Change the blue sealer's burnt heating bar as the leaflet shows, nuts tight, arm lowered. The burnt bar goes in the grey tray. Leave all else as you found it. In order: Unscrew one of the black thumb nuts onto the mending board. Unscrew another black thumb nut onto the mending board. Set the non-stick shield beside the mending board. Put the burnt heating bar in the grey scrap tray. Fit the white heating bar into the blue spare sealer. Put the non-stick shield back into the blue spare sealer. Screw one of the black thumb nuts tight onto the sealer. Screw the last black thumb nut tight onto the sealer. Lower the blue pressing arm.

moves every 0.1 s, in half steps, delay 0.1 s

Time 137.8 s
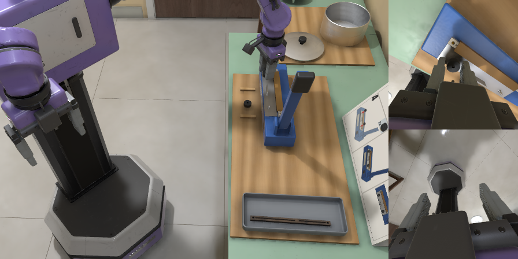C551 R426652362500600500426500432094e346573374 L547722484500600500548500412030e502596480

L500498500501350498500
L500500500500350500500
L500500500500350500500
L500500500500352500500
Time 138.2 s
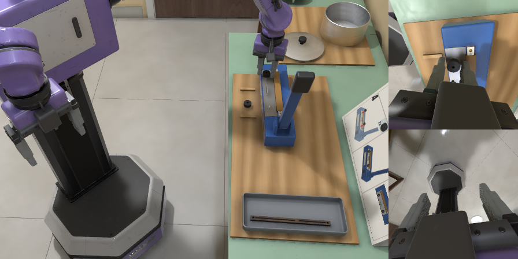C551 R426652362500600500426500432094e346573374 L547722484500600500597500477030e501598470

L501500498500352500500
L500500500500358500469
L500500500500396500500
L500500500
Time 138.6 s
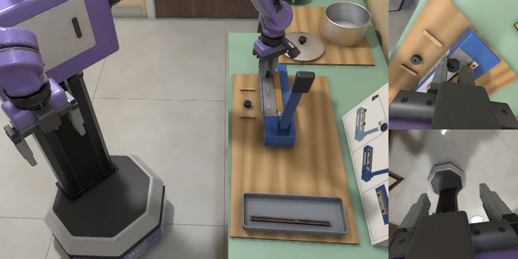C551 R426652362500600500426500432094e346573374 L547722484500600500584501555023e500601463

hold
L500500500501502498500
L500500500501544498500
L500500500500590500500
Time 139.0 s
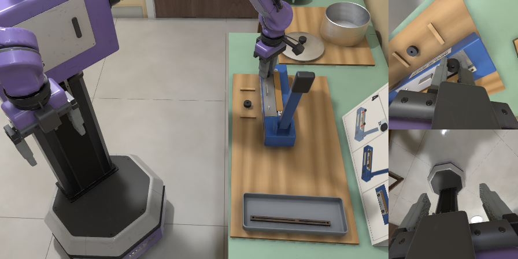C551 R426652362500600500426500432094e346573374 L547722484500600500575500566023e500602461

L500500500500628500500
L500500500500644500500
L500500500500648500500
L500500500500650500500
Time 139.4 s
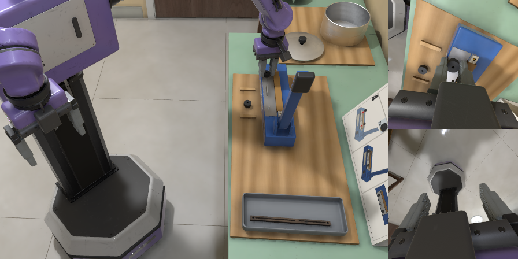C551 R426652362500600500426500432094e346573374 L547722484500600500600500505023e501600466

L500500500498650499500
L500500500498650499500
L500500500497650501500
L500500500500650500500
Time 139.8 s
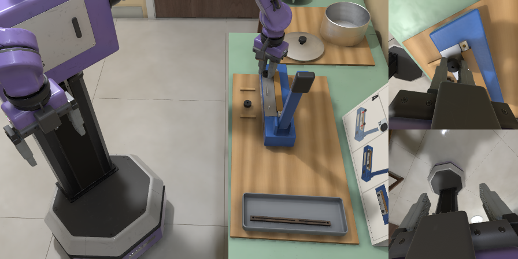C551 R426652362500600500426500432094e346573374 L547722484500600500570500429023e502597475

L500500500500650500500
L500500500500650500500
L500500500499650502500
L500500500499650502500
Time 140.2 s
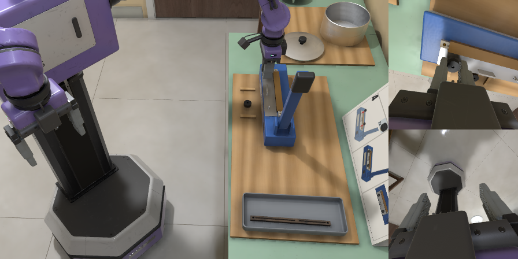C551 R426652362500600500426500432094e346573374 L547722484500600500494500400023e503596484

L500500500499650502500
L500500500500650500500
L500500500498650499500
L500500500498650499500
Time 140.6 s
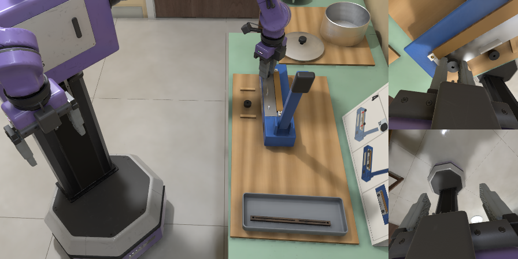C551 R426652362500600500426500432094e346573374 L547722484500600501421500438023e503597494

L499500502498650499500
L499500502500650500500
L500500500500648500500
L500500500500642500500
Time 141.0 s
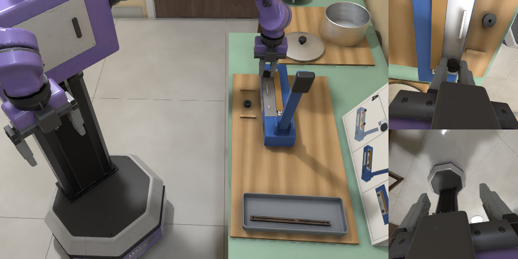C551 R426652362500600500426500432094e346573374 L547722484500600500402500518023e503599505

L500500500500602500500
L500500500500558500500
hold
hold
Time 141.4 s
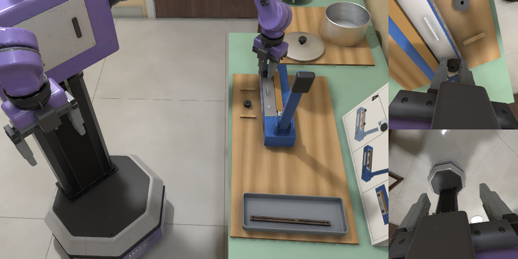C551 R426652362500600500426500432094e346573374 L547723484500600500424500565023e502602513

hold
hold
L500500500500500500510
L500500500500500500508
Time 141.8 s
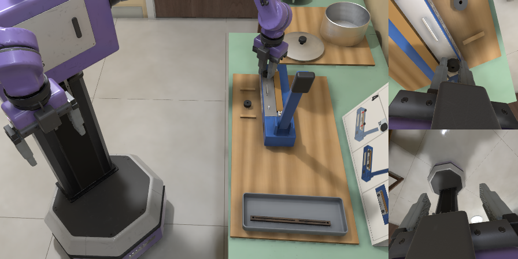C551 R426652362500600500426500432094e346573374 L547723484500600500426500567026e502602513

hold
hold
L500498500499474502500
L500498500499430502500
